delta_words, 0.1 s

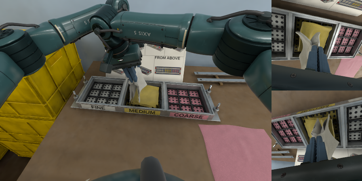R -9 298 385, 32 94 12, -94 30 16, 3. L 4 294 477, 30 95 -5, 94 -31 -13, 2. Base. Head 6 43. Camera 463, 0 68 73, 100 0 0

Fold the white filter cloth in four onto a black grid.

R left 7 down 11 away 10 tipaway 1 tipright 1 close 3 L left 7 down 10 away 12 tipright 1 close 2 B500500500
